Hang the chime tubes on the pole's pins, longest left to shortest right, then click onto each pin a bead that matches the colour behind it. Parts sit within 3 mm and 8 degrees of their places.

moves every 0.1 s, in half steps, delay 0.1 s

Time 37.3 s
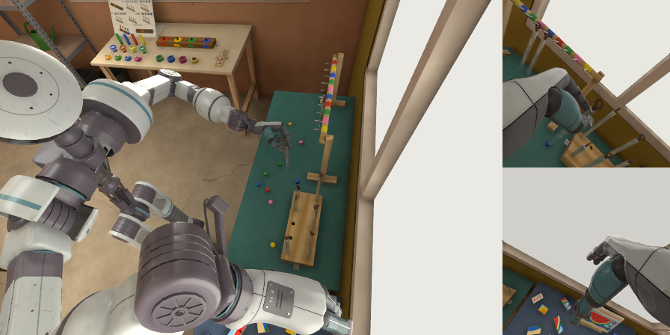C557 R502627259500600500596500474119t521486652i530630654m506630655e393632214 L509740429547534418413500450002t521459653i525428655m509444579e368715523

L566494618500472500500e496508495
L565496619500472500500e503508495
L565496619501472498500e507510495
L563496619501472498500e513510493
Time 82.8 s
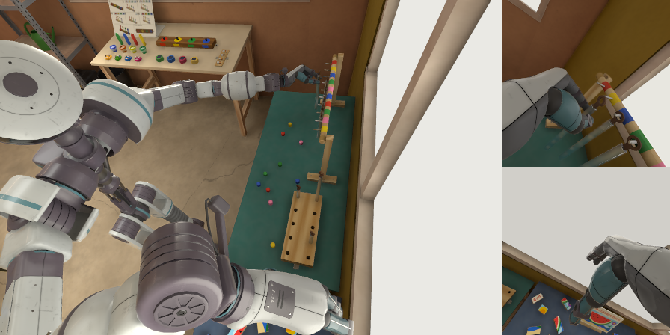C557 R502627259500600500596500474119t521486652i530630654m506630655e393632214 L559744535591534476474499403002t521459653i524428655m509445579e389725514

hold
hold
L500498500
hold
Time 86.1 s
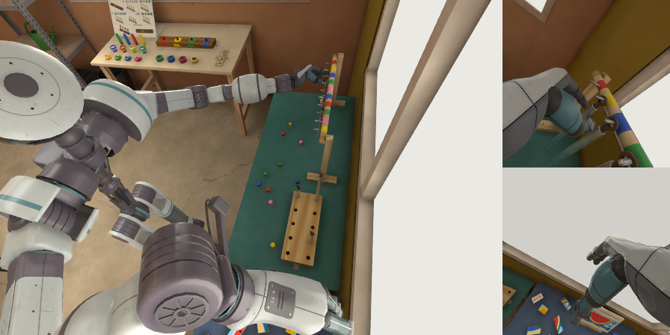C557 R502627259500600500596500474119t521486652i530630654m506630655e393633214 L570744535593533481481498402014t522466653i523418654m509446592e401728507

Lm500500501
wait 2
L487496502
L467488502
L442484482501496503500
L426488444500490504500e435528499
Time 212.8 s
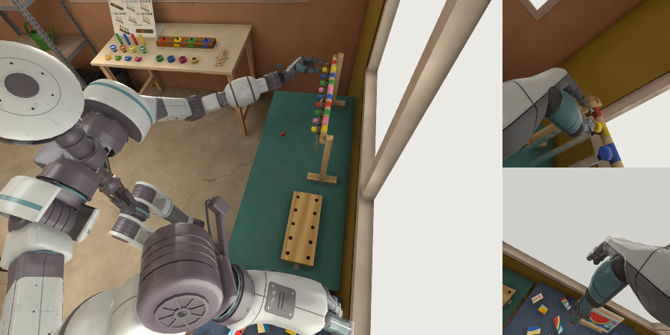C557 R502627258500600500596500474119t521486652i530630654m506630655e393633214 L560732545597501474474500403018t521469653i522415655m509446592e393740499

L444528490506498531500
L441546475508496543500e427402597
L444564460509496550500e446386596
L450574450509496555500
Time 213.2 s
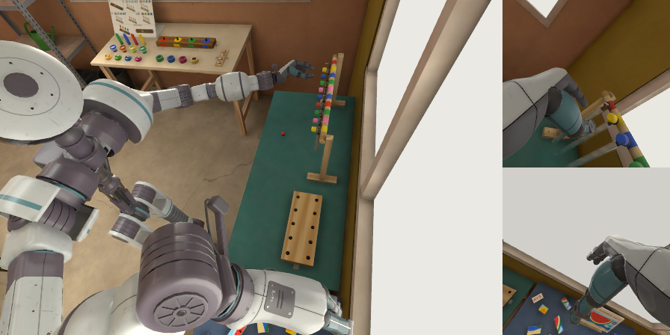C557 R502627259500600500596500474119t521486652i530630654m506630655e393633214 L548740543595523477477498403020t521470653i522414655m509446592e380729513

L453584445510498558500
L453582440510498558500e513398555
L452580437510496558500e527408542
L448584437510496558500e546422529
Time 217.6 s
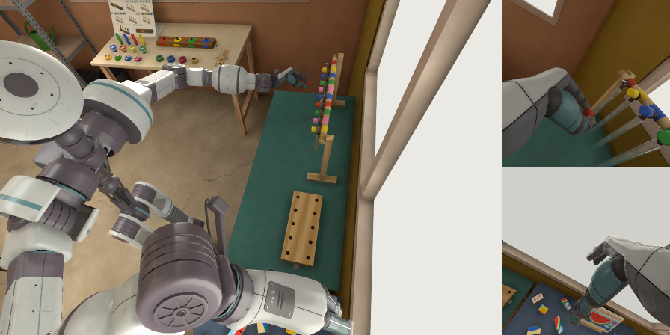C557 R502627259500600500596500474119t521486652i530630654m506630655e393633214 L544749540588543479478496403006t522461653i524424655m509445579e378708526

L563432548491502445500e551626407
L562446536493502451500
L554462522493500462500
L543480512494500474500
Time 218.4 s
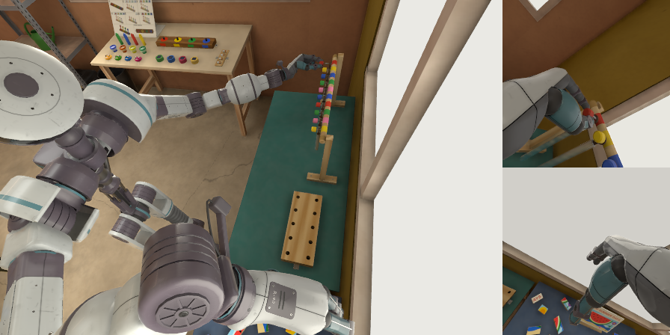C557 R502627258500600500596500474119t521486652i530630654m506630655e393632214 L562731550597500474474500403006t522461653i524424655m509445579e395737502

hold
hold
hold
L503500499t502490497m500499499
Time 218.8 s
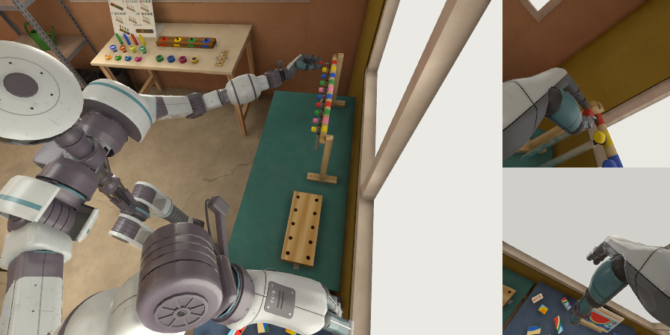C557 R502627259500600500596500474119t521486652i530630654m506630655e393632214 L562731550597500474474500403006t522461653i524424655m509445579e396737501

hold
hold
hold
L507502499500502500500
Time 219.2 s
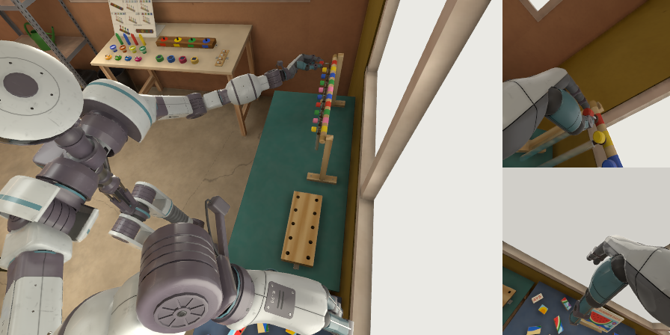C557 R502627259500600500596500474119t521486652i530630654m506630655e393632214 L562731550597500475475500403007t522461653i524424655m509444578e396737501

L514502499
L520502497500502500500
L519502494
L516500495
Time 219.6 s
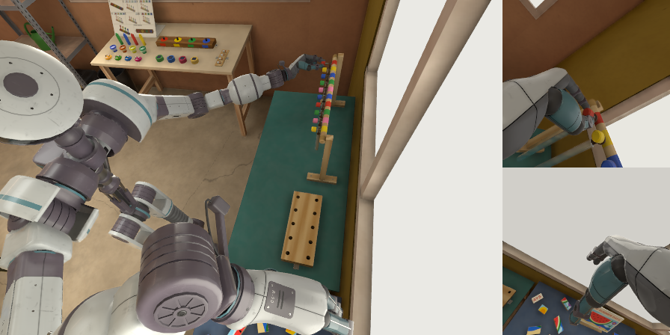C557 R502627259500600500596500474119t521486652i530630654m506630655e393632214 L565732550596500473473500404007t522461653i524424655m509444578e398737501

L514500496
L510500499
hold
hold
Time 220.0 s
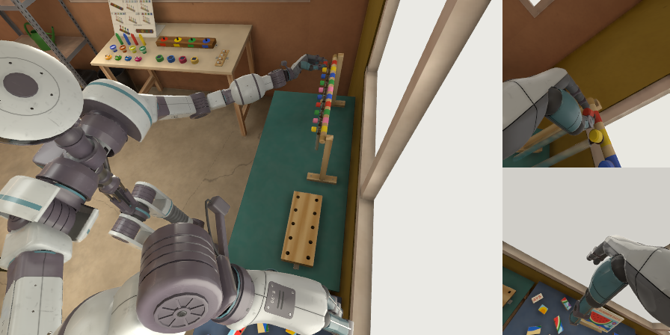C557 R502627259500600500596500474119t521486652i530630654m506630655e393632214 L567732549596500473473500404007t523461653i524424654m509444578e401736500

L503500499t501493498i501507498
Lt500498499i500502499
Lt500501500i500499500
hold
Lt500501500i500499500
Lt500501500i500499500
Lt500503500i499497500
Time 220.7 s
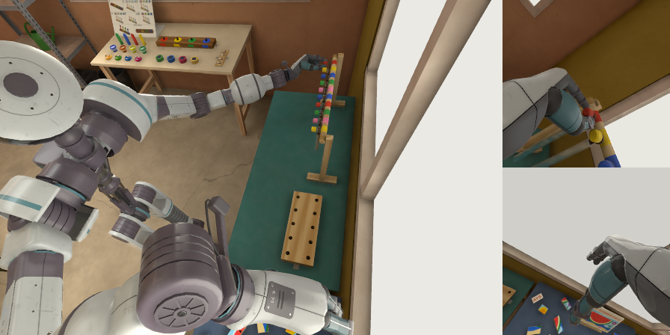C557 R502627259500600500596500474119t521486652i530630654m506630655e393632214 L567732549596500473473500404009t522463653i524422655m509444578e402736500

L495500504t500505500i499495500m500501504
L482500508i499495500m500502509
L468500512t499503500m500502509
L471502523m499500509
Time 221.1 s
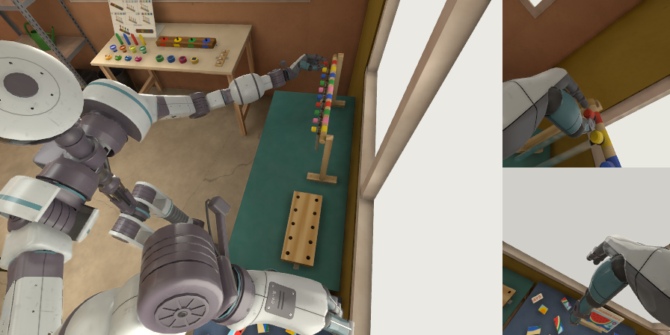C557 R502627259500600500596500474119t521486652i530630654m506630655e393632214 L565732550596500473473500404016t522467653i523417655m509446585e400736500

L484498534
L503500536m500500503
L517502527m500500502
L525502513
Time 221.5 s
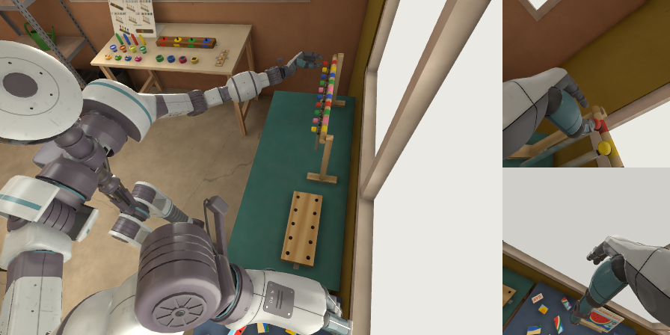C557 R502627259500600500596500474119t521486652i530630654m506630655e393632214 L563732556596500473473500404017t521468653i523416655m509446591e398734503

L522500501500498500500
L524500493
L528500490t501497500
L527502492
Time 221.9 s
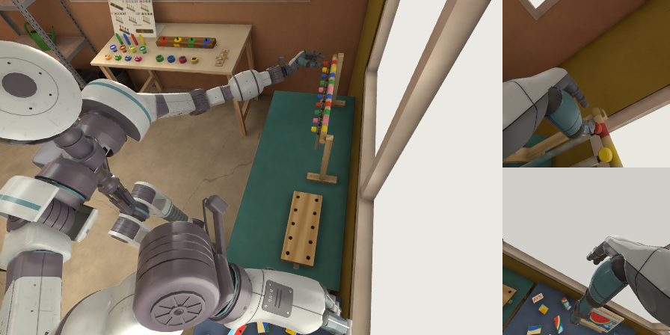C557 R501626259501600500597499474119t521486652i530630654m506630655e393632214 L564732558596499473473500404020t520471653i523416655m508446592e402733503

L524502493t502496501
L509502496t502495501
L496502500t502495501
L496502500t502496500
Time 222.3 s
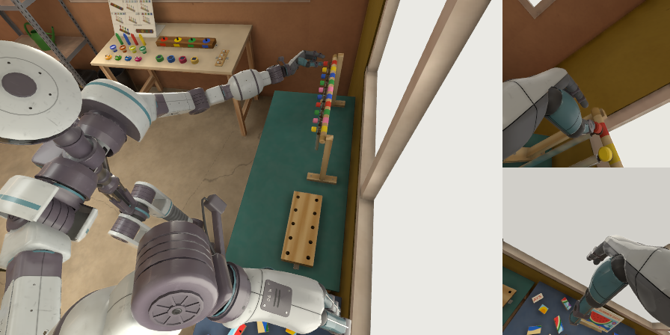C557 R501626259501600500596499474119t521486652i530630654m506630655e393632214 L564732557596500472472500404018t520469654i523416655m508446592e401732503

Lt502497500
hold
hold
L503500499t501498499
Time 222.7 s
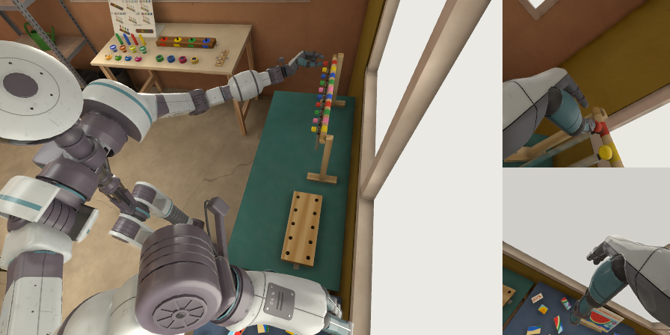C557 R502627258500600500596500474119t521486652i530630654m506630655e393632214 L564732557596500473473500404016t522467654i523416655m508446592e400733503

L492500502t501501499i500497500
L473500508t500505499i499496500
L444500515t499506500
L414500524
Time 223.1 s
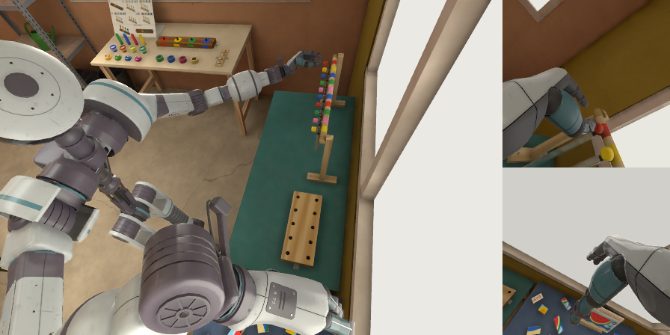C557 R502627258500600500596500474119t521486652i530630654m506630655e393632214 L561732558597500474474500403019t522469653i523413655m508446592e398734503

L399498527
L400498530
L419500524
L441500516
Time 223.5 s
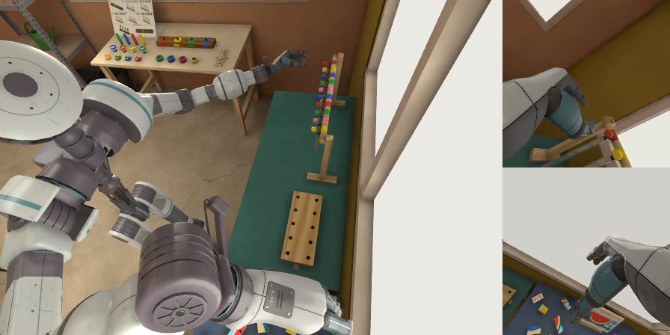C557 R502627259500600500596500474119t521486652i530630654m506630655e393633214 L541732564597500474474500403022t522472653i522412655m508446592e380735508

L466500509
hold
hold
hold
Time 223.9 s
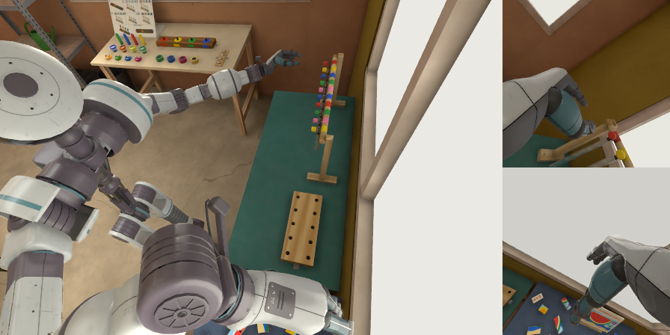C557 R502627259500600500596500474119t521486652i530630654m506630655e393633214 L535732565597500474474500403022t522472653i522412655m508446592e372734509

hold
hold
hold
hold
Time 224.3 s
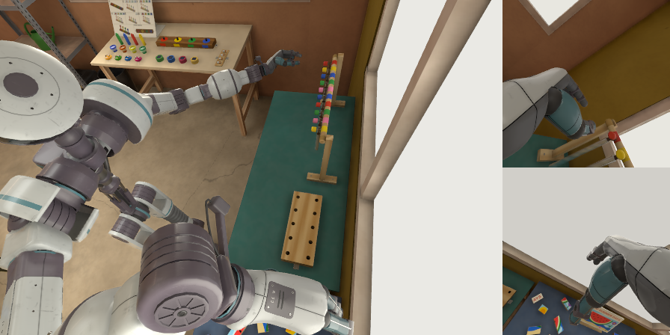C557 R502627259500600500596500474119t521486652i530630654m506630655e393632214 L535732565597500474474500403022t522472653i522412655m508446592e372734509

hold
hold
hold
hold
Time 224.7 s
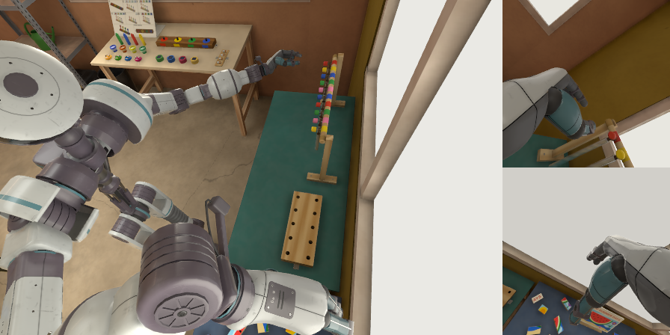C557 R502627259500600500596500474119t521486652i530630654m506630655e393632214 L535732565597500474474500403022t522472653i522412655m508446592e372734509

done
